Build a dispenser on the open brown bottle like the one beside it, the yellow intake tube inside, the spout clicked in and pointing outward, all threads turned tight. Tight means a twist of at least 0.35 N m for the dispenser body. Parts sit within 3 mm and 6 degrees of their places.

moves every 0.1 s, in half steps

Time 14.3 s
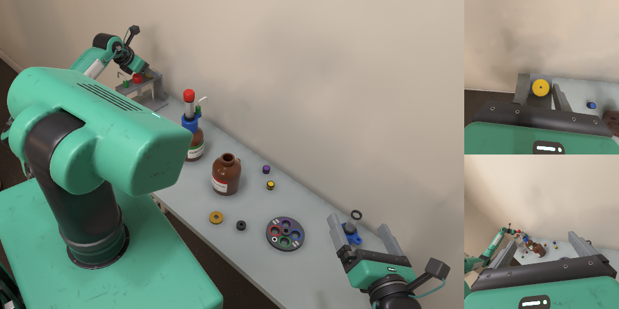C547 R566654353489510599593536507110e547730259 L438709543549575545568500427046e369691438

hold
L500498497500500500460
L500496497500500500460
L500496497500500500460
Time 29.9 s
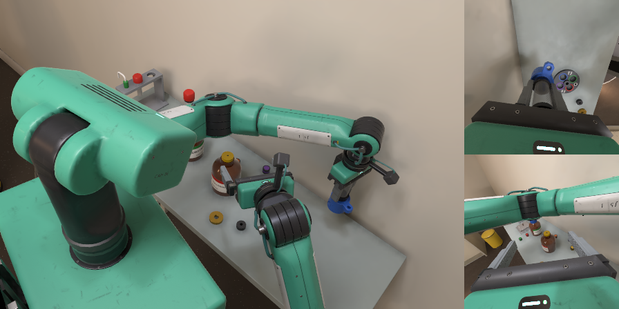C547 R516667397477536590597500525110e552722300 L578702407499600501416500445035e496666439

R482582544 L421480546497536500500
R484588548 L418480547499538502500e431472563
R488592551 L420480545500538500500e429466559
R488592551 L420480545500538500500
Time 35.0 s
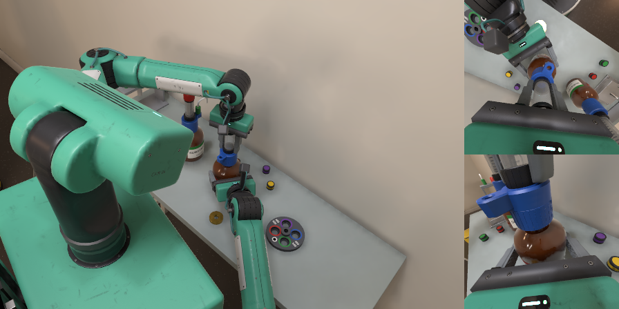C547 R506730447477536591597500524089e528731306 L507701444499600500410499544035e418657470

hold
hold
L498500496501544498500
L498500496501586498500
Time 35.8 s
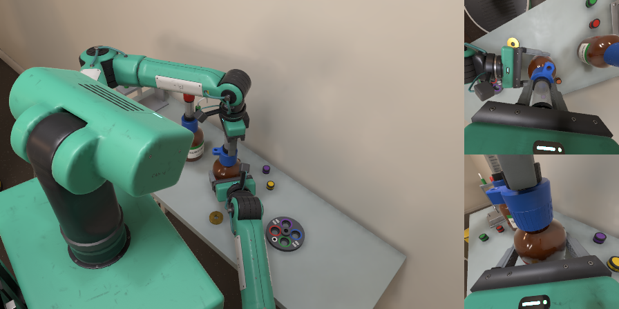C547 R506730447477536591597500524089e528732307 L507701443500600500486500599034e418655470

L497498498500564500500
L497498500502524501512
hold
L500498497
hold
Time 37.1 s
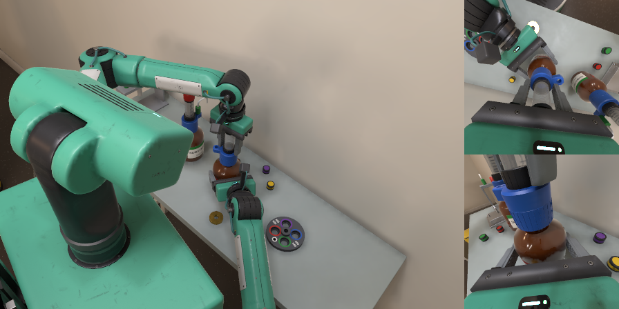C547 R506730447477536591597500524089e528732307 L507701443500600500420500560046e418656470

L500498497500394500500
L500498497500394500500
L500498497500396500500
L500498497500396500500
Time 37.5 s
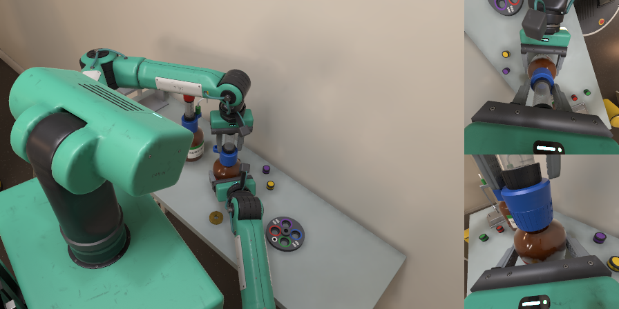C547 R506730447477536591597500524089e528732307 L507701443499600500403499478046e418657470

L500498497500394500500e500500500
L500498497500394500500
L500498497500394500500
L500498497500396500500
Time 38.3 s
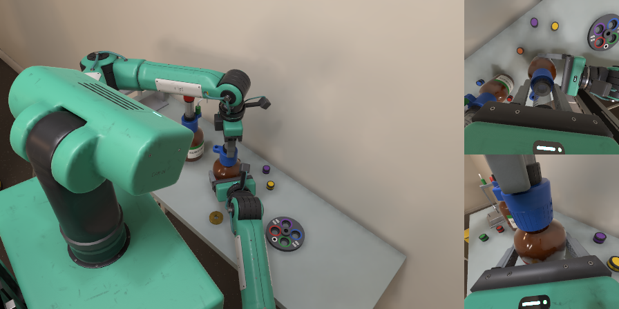C547 R506730447477536591597500524089e528731306 L506701443500600500521501402046e418659469

L500498497500402500500
L500498497500438500500
hold
L501498496500496500500
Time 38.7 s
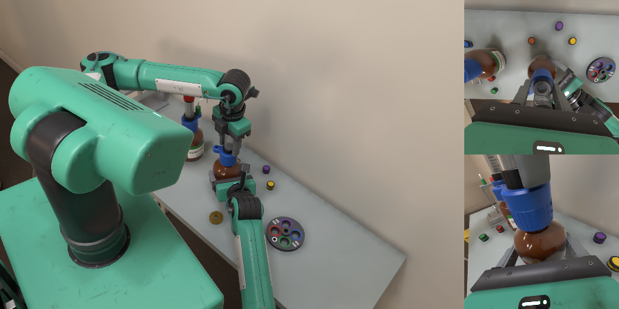C547 R506730447477536591597500524089e528731306 L506701444499600500563501422046e418659469

L501498496500500500460
L500498497500500500460
L498498499500500500460
L500498497500500500490
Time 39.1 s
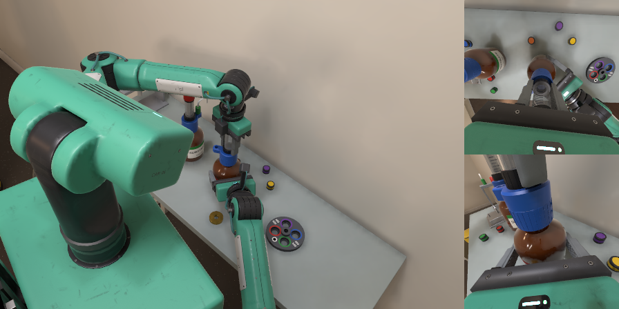C547 R506730447477536591597500524089e528731307 L507701443499600500563500422035e419659469

L500498497500500500490
L500498497500500500490
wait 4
L500498497500544500500
L500498497500586500500
L498500499500604500500
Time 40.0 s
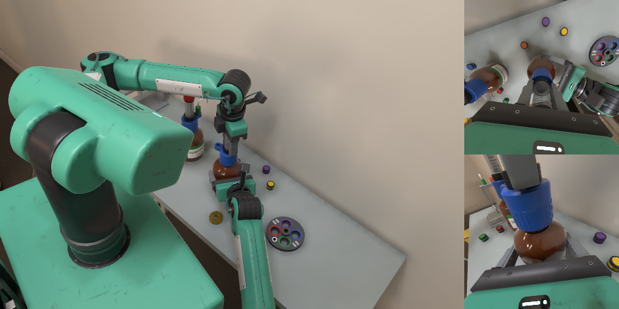C547 R506730447477536591597500524089e527731307 L507701443499600500528500404035e419659469

L498500499500604500500e499490502
L498500499501606498500
L498500499503606500500
L498500499503606500500
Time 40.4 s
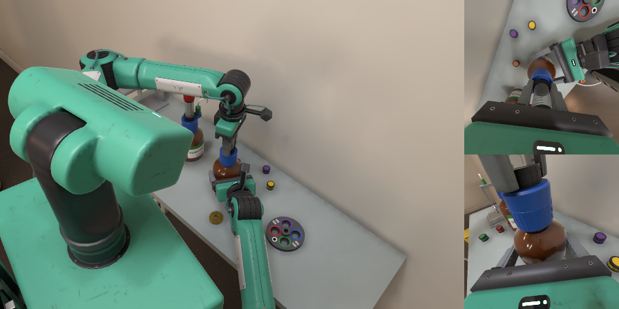C547 R506730447477536591597500524089e527731307 L507701443500600500452500412035e418658470

L499498502502604501500
L499498502503604500500
L499498502503604500500
L500498500503604500500
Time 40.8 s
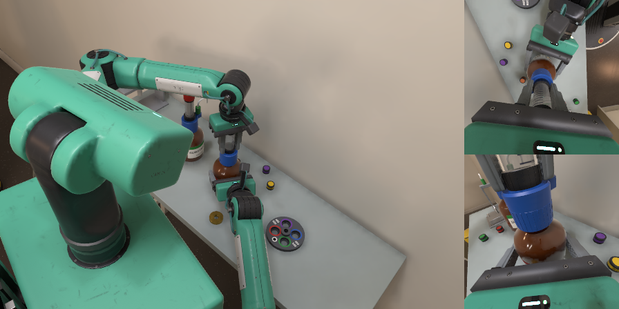C547 R506730447477536591597500524089e527731307 L506702443499600499405499470035e418658470

L500498500503604500500
L500498500501606498500e499490502
L500498500501606498500
L502498501501606498500
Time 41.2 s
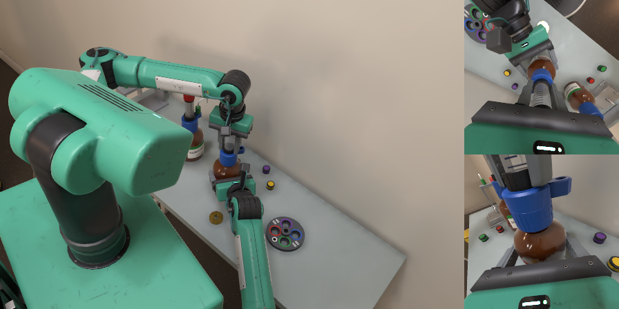C547 R506730447477536591597500524089e528732307 L506702443499600500411499546035e418656470

L502498501501606498500
L502498501501604498500
L503498500502606497500
L501498498502606497500
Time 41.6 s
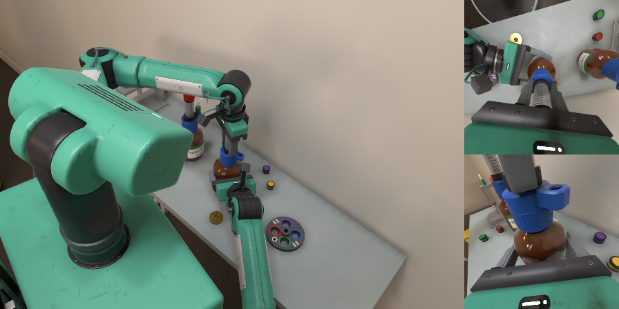C547 R506730447477536591597500524089e528732307 L506702443499600500469499595035e419656470

L501498498501598498500
L501498498501562498500
L501498498501524498511
hold
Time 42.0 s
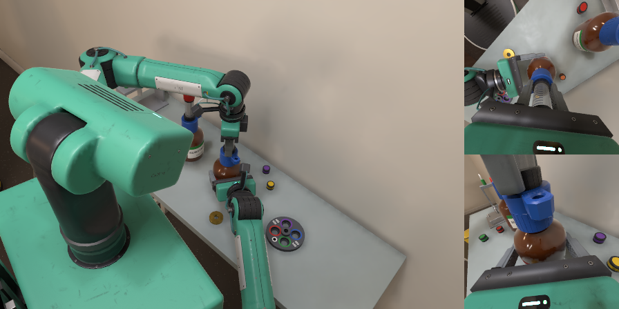C547 R506730447477536591597500524089e528732307 L506702443499600501506500600046e418656470

hold
L501498498
L500498497500492500500
L500498497500456500500e499492502
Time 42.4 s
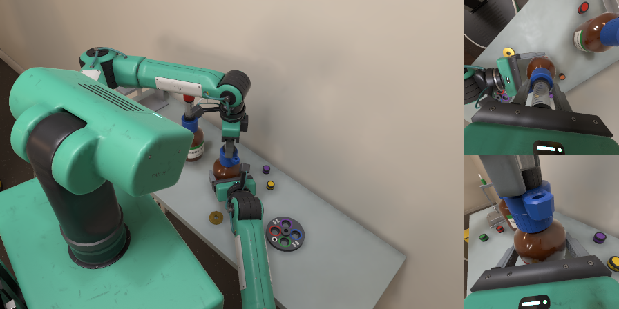C547 R506730447477536591597500524089e528732307 L506702443499600500500500600046e418656470

L500498497498418499500
L500496497500398500500
L500498497500396500500
L500498497500396500500
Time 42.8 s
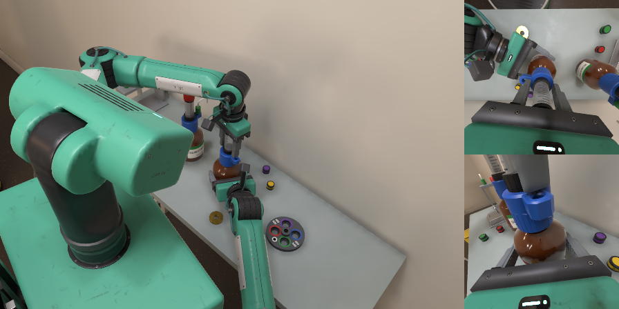C547 R506730447477536591597500524089e528732307 L507702443500600500433499574046e418656470

L500498497500394500500
L500498497500394500500
L500498497498396499500
L500498497498396499500
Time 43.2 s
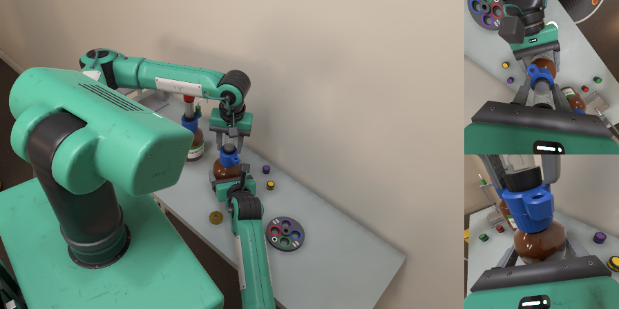C547 R506730447477536591597500524089e528732307 L507702443500600500400500507046e418657470

L500498497500394500500e500500500
L500498497500394500500
L500496497500396500500
L500498497500396500500
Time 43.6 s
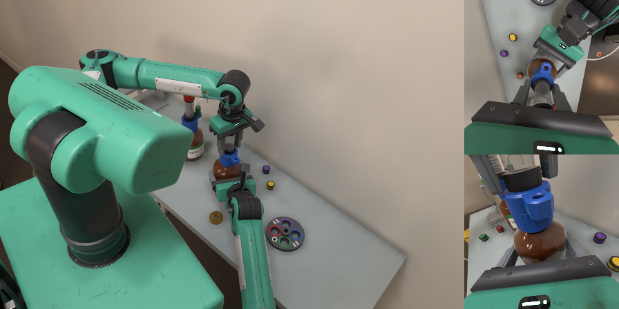C547 R506730447477536591597500524089e528731306 L506702443500600500424500435046e418658470

L500498497500394500500
L500498497500394500500
L500498497500394500500e503500500
L500498497500396500500
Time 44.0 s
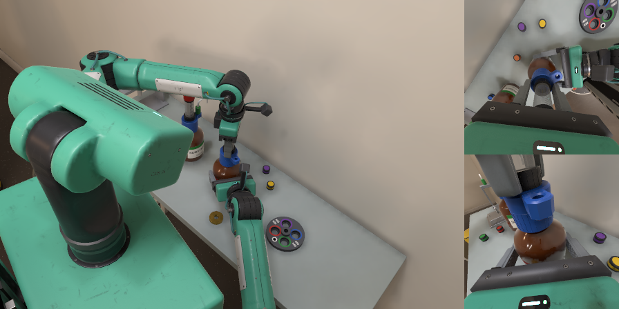C547 R506730447477536591597500524089e528731306 L507702443500600500482500402046e418659469

L500496497500396500500
L500498497500394500500
L500498497500402500500
L498498496500438500500
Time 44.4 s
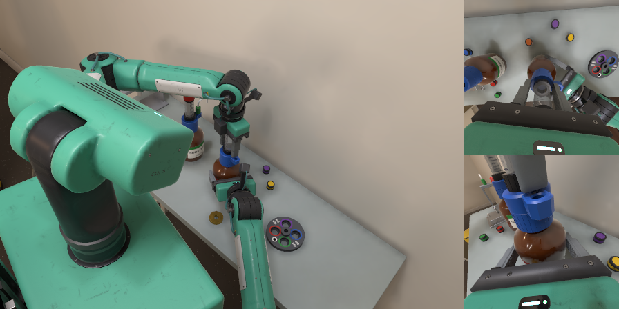C547 R506730447477536591597500524089e528731306 L506702444500600500559500419046e418660469

L501498496500476500500
L500498497
L500498497500500500460
L500498497500502500460
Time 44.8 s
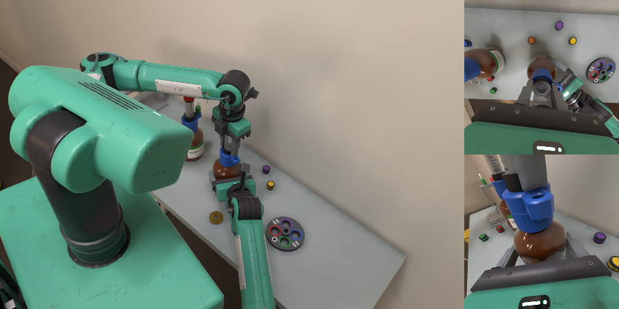C547 R506730447477536591597500524089e528731306 L507702443500600500563500422035e418660469

L500498497500502500464
hold
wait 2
L500498497502542501500
L500498497502586501500e503490502
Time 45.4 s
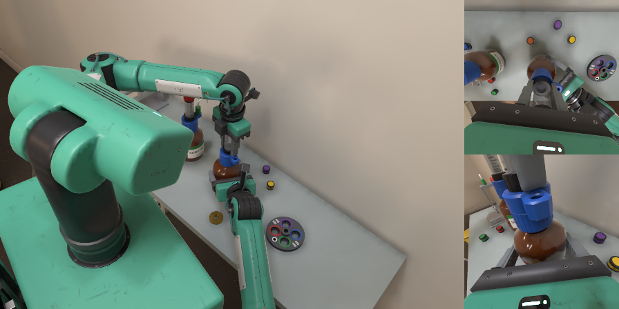C547 R506730447477535591597500524089e527731306 L507702443500600500553500415035e418660469

L500498497500604500500
L498498499501604498500
L498498499503606500500
L498498499503606500500
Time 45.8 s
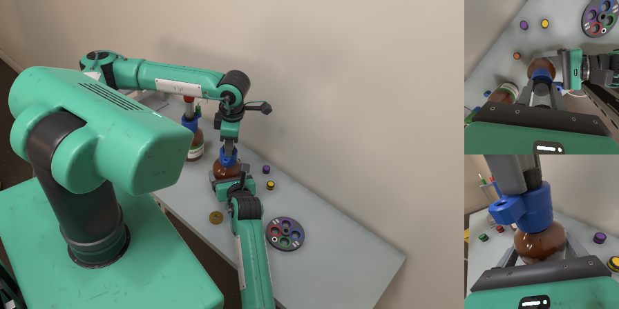C547 R506730447477536591597500524089e527731307 L506702443500600500480499402035e418658469

L500498500503606500500
L500498500503604500500
L500498500503604500500
L500498500501606498500
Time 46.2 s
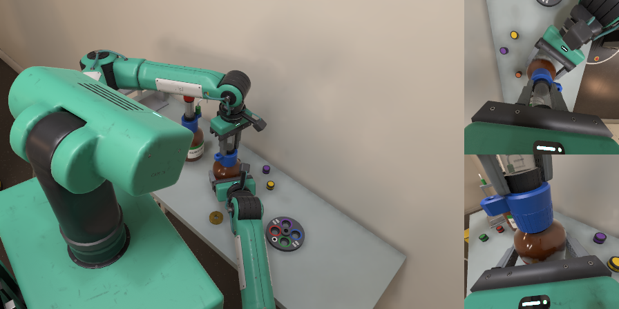C547 R506730447477536591597500524089e528731307 L506702443499600499417499444035e418658469

L500498500501606498500e499488502
L500498500501606498500
L500498500501606498500
L500498500501604498500
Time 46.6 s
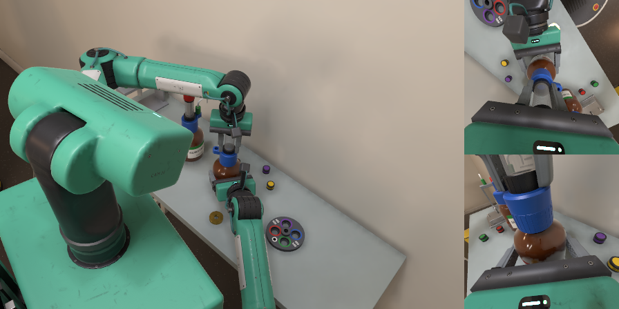C547 R506730447477536591597500524089e528731307 L506702443499600499402499518035e418656470

L501498498502604497500
L501498498502606497500
L503498500501606498500
L503498500501606498500
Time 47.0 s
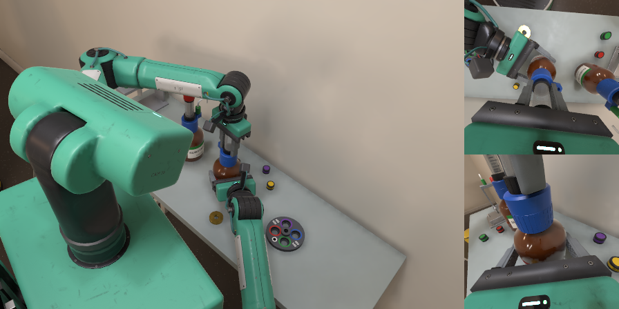C547 R506730447477536591597500524089e528731307 L506702443499600500443499582035e418656470

L501498498501604498500
L501498498501598498500
L501496498501562498500
L501496498500524497511
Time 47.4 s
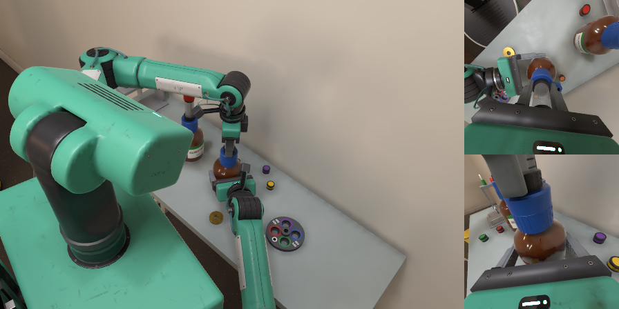C547 R506730447477536591597500524089e528731307 L506703443499600500504500600035e418656470

Le497492500
L500498497500500500500
L500498497
L500498497500492500500
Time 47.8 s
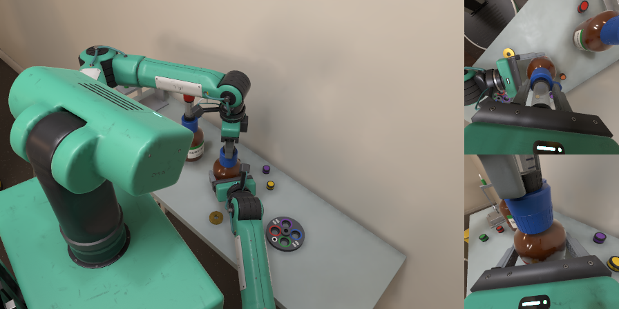C547 R506730447477535591597500524089e528731306 L506702443499600500506500600046e418655470

L500498497500456500500
L500498497500416500500
L500498497500396500500
L500498497500392500500
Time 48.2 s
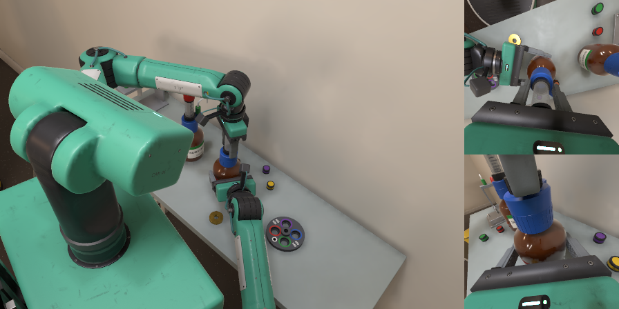C547 R506730447477535591597500524089e528731306 L507702443499600500456500590046e418656470

L500498497500392500500
L500498497500392500500
L500498497500394500500e503500500
L500498497500394500500
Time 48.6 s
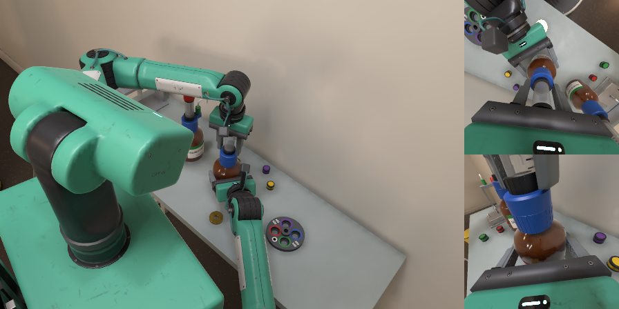C547 R506730447477535591597500524089e528731306 L506703443499600500405499533046e418657470

L500496497500392500500
L500498497500392500500
L500498497500394500500
L500498497500392500500
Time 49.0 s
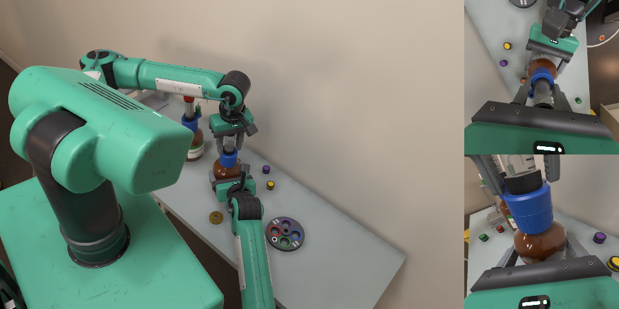C547 R506730447477535591597500524089e528731306 L506702443499600500410499456046e418658469

L500498497500392500500e499496502
L500498497500394500500
L500496497500394500500
L500498497500392500500
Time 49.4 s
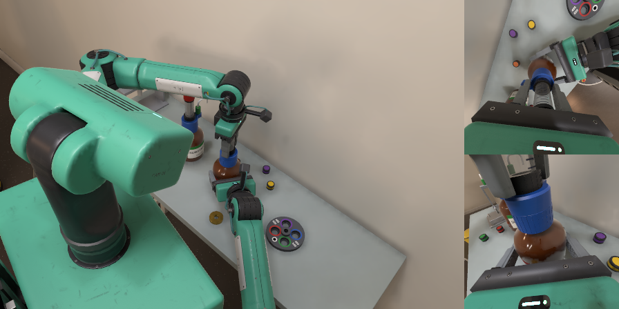C547 R506730447477535591597500524089e528732306 L507702443499600500468500405046e418658470

L500498497500392500500
L500498497500394500500
L500498497500394500500
L500498497500392500500
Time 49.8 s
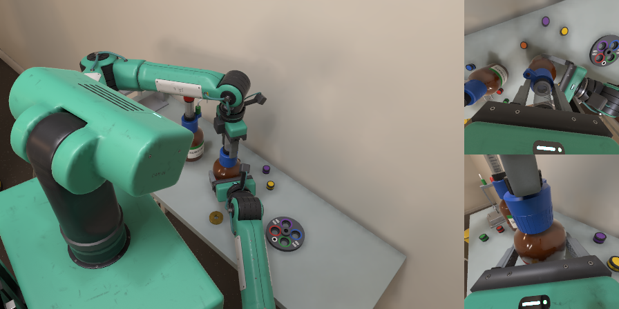C547 R506730447477535591597500524089e528732306 L507702443500600500545500411046e418659469

L500498497500392500500
L500498497500400500500
L500498497500438500500e503498500
L500498497502476501500
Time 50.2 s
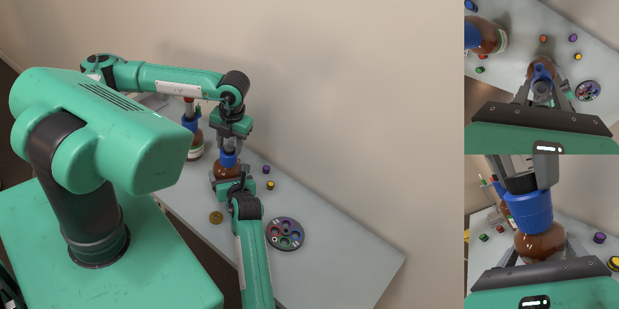C547 R506730447477535591597500524089e528731306 L507703443500600500590500457046e418660469

hold
L501498496500500500460
L500498497500502500460
L500498497500502500460
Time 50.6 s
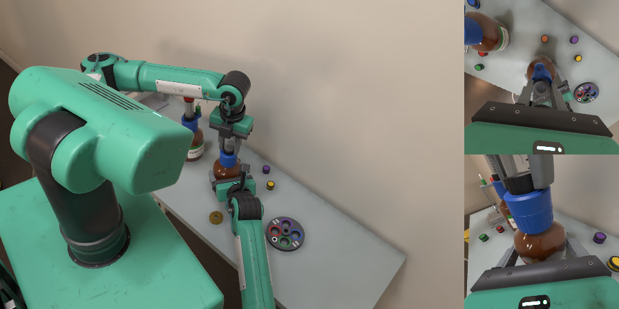C547 R506730447477535591597500524089e528731306 L507702443499600500591501459034e418660469

L500498497500500500490
L500498497500500500490
L500498497500500500490
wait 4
L500498497500544500500
L500498497500586500500
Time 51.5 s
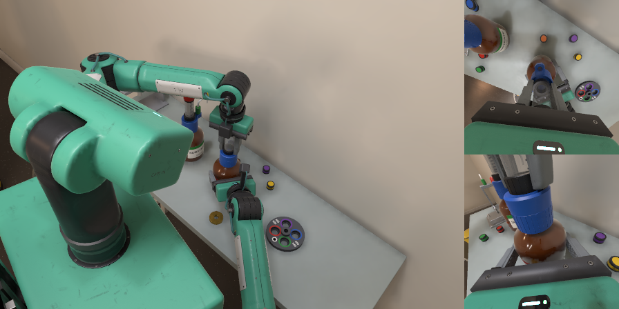C547 R506730447477535591597500524089e527731306 L507702443499600500586501449034e418660469

L500498497500604500500
L500498497500606500500
L498498499500604500500
L498498499501604498500
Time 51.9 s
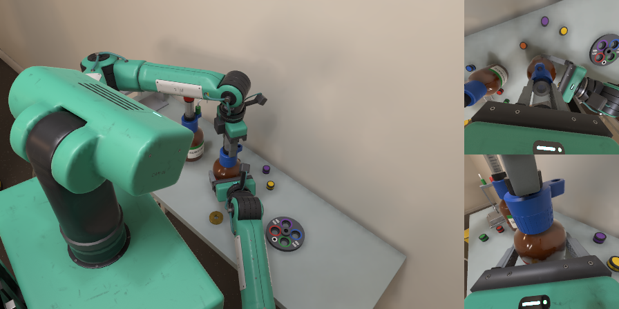C547 R506730447477536591597500524089e527731307 L507703443499600500526500403034e418660469

L498498499503606500500e499490502
L498498499503606500500
L498498499503604500500
L498498499503604500500
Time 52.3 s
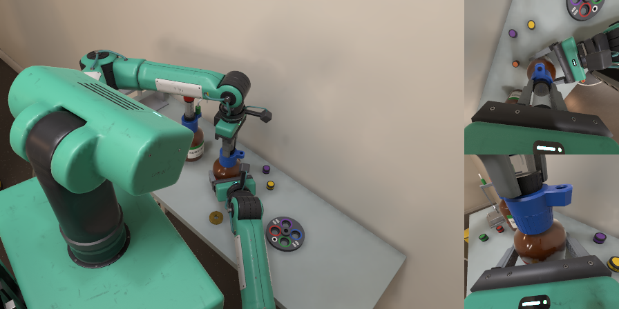C547 R506730447477536591597500524089e527731307 L507703443499600500451499413034e418658469

L500498500503606500500
L500498500503606500500
L499498502501606498500
L499498502501604498500
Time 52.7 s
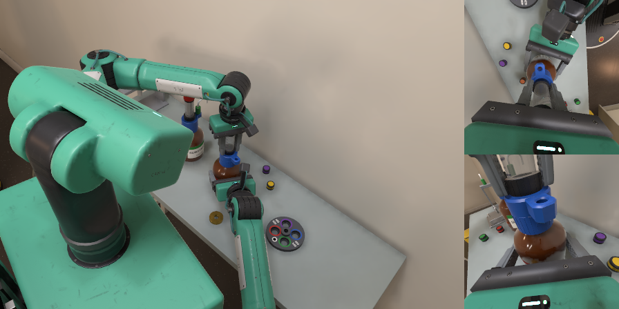C547 R506730447477536591597500524089e528731307 L506703443499600499404499472034e418658469

L500498500501604498500e499492502
L502498501503606500500
L502498501501606498500
L502498501501606498500
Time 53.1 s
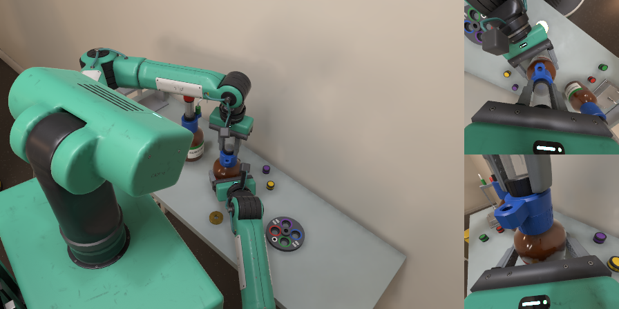C547 R506730447477536590597500524089e528731307 L506703443498600499412499548034e418657470

L500498500502604497500
L501498498502598497500
L503498500501562498500
L501498498501526498500
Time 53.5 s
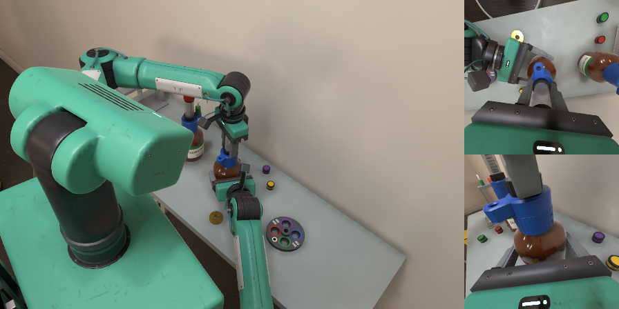C547 R506730447479535591598500522089e526732306 L507703443499600500456500590035e418657470

hold
hold
L498496499500504500511
hold
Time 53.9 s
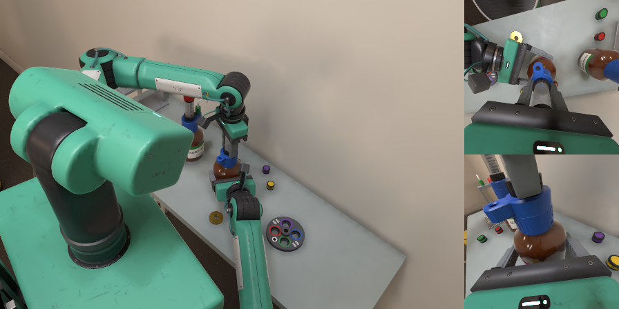C547 R506730447479536591598500522089e526732306 L507703443500600500458500591035e418657470

hold
hold
L500490497
L500476497
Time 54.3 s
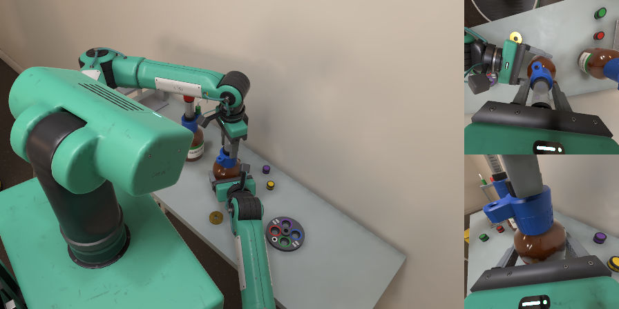C547 R506730447477535591597500524089e528731306 L506702443500600500459500591046e418656470

L501450496
L501420496e512468504
L498408499
L496416499500498500500
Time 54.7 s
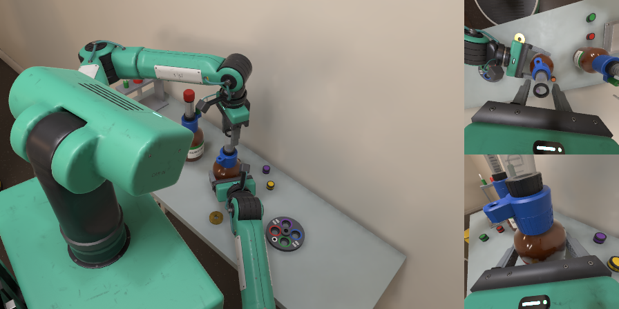C547 R506730447477535591597500524089e528731306 L506688443500600500460500592046e419651470

L480438507500490500500
L456460522500478500500
L431480536500464500500
L413494548500454500500
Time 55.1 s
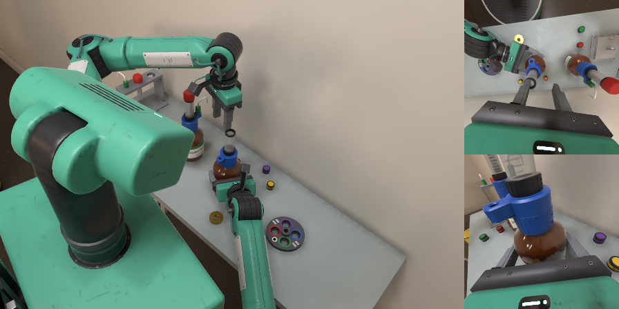C547 R506730447477535591597500524089e528731306 L500679447500600500450500586046e411647470

L404500556500450500500
L403502560500448500500
L405506562500448500484
L408508564500448500500
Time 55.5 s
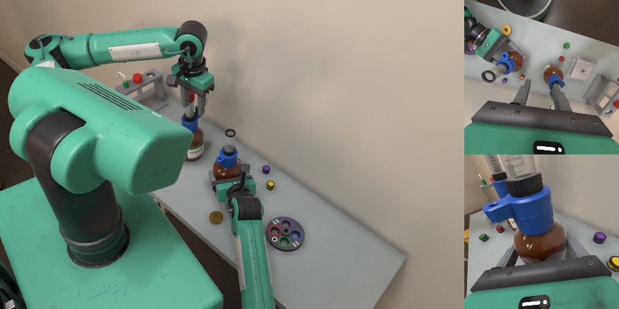C547 R506730447477535591597500524089e528732306 L478680461500600500419500558036e387645463

L411508566500448500500
L412508569500448503500
L414510573502448501500
L415512574500448500500
